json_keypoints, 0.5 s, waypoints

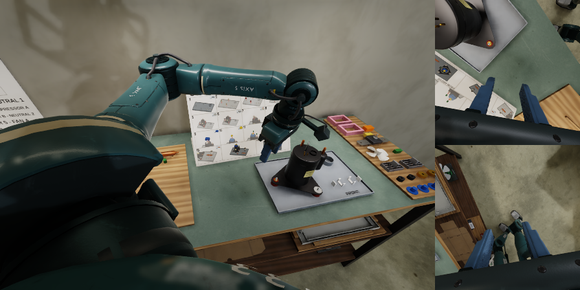R 366 -329 278, -1 0 -100, -57 -82 0, 48. L 446 244 192, 1 14 -99, -100 -2 -1, 42. Base. Head 48 41. Camera 85 63 553, 50 56 -66, 75 -67 0
{"right": {"points": [367.3, -329.0, 398.0, 385.7, -301.3, 277.8, 346.9, -356.6, 278.1]}, "left": {"points": [445.2, 226.5, 310.5, 415.4, 242.8, 191.3, 477.5, 244.3, 192.1]}, "base": [0.0, 0.0, 0.000], "head": [0.843, 0.721]}

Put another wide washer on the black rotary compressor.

{"right": {"points": [367.2, -328.8, 398.0, 385.9, -300.9, 277.8, 346.6, -356.9, 278.2]}, "left": {"points": [312.9, 375.8, 298.3, 281.9, 386.4, 178.8, 343.9, 389.6, 179.1]}, "base": [0.1, -0.2, 0.000]}
